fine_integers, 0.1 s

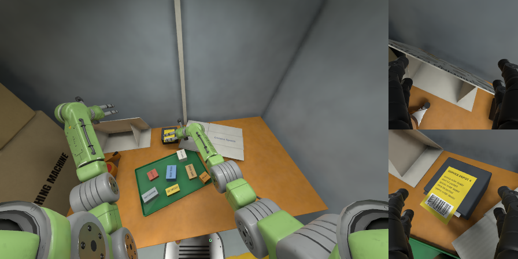R 700 139 116, 45 60 -66, 67 -72 -19, 126, tips 18 -74 147, 18 74 147, -18 74 147, -18 -74 147. L 651 514 334, 70 27 -66, 51 -84 19, 126, tips 18 74 147, 18 -74 147, -18 -74 147, -18 74 147. Base. Head 0 48. Camera 113 2 815, 67 0 -74, 0 -100 0
69977,13879,11607,-23701,-8196,-9449,12610,1846,-7392,14664,1842,7377,14668,-1842,7376,14669,-1842,-7378,14668,65143,51353,33382,-26792,-8703,-12773,12610,1835,7414,14672,1842,-7393,14683,-1842,-7430,14675,-1842,7421,14711,0,0,0,-23,8370

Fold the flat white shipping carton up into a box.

70003,13912,11585,-23704,-8194,-9444,12610,1845,-7381,14669,1842,7362,14675,-1842,7362,14675,-1842,-7362,14675,65168,51395,33348,-26779,-8680,-12777,12610,1836,7489,14674,1842,-7385,14689,-1842,-7356,14678,-1842,7410,14726,2,-13,-57,-32,8363
